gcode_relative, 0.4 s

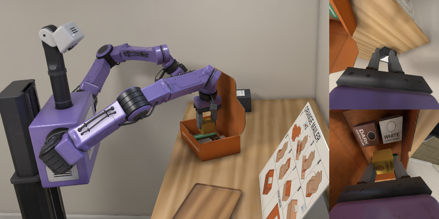R 574 50 94, -7 23 -97, -96 -29 1, 49. L 532 295 159, 52 15 -84, -27 96 0, 27. Base. Camera 440 -1428 742, -1 93 -36, 100 -2 -10

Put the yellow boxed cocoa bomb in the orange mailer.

T1 G91 G1 X0.2 Y0.7 Z-32.1 A-0.1 B0.4 C-0.1 S59.7
